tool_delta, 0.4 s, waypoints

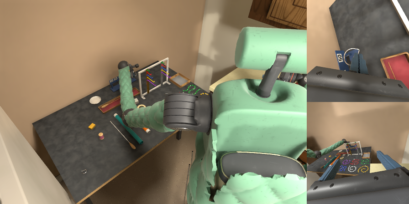R 676 799 1054, -82 9 57, 57 -1 82, 110. L -197 1102 1435, 25 82 52, 9 51 -85, 2. Base. Camera 2053, -2 70 71, 100 3 0

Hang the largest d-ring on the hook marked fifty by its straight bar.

R500500500500500500500 L482502534517500505498 B500500500
